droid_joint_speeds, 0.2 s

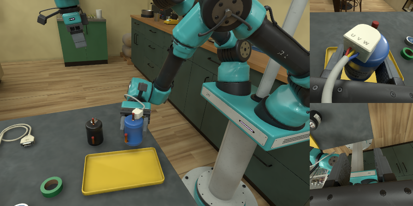R joints -12 56 44 -16 95 15, 767 -186 1064, -19 1 -98, 0 -100 -1, 45. L joints -19 61 110 -91 94 -15, 645 144 877, 33 91 -25, 94 -34 1, 55. Camera 761 582 1243, -32 -80 -50, -94 34 7

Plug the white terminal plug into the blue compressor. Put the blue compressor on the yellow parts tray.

[0.00, -0.01, 0.01, 0.00, 0.00, 0.00, 0.53, 0.23, 0.31, -0.12, -0.13, -0.02, 0.21, 0.52]
